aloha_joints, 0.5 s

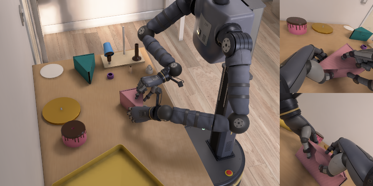R joints 50 14 -102 112 -29 -90 94, 451 73 927, 59 13 -80, 78 16 61, 25, tips 16 19 124, 14 73 126, 7 44 72, -10 40 64, -22 40 58. L joints 11 43 -30 105 74 -38 26, 485 121 899, -11 -75 -65, -99 14 0, 36, tips 15 -18 125, 21 -71 125, 4 -67 126, -12 -60 120, -28 -65 109. Torso joints 765. Base. Camera 840 1376 2167, -21 -72 -66, -96 28 0
[0.191, 0.757, -0.527, 1.827, 1.284, -0.662, 0.451, 0.37, 0.015, -0.018, 0.125, 0.021, -0.071, 0.125, 0.004, -0.067, 0.126, -0.012, -0.060, 0.120, -0.028, -0.065, 0.109, 0.866, 0.249, -1.782, 1.949, -0.503, -1.571, 1.640, 0.26, 0.016, 0.019, 0.124, 0.014, 0.073, 0.126, 0.007, 0.044, 0.072, -0.010, 0.040, 0.064, -0.022, 0.040, 0.058, 0.765, 0.000, 0.000, 0.000]

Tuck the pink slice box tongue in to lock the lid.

[0.192, 0.757, -0.528, 1.826, 1.294, -0.664, 0.443, 0.22, 0.015, -0.038, 0.120, 0.021, -0.057, 0.122, 0.004, -0.062, 0.123, -0.012, -0.059, 0.120, -0.027, -0.065, 0.109, 0.839, 0.227, -1.813, 1.921, -0.571, -1.582, 1.660, 0.53, 0.015, 0.003, 0.124, 0.016, 0.093, 0.125, 0.007, 0.044, 0.074, -0.010, 0.040, 0.065, -0.022, 0.040, 0.058, 0.764, 0.000, 0.000, 0.000]
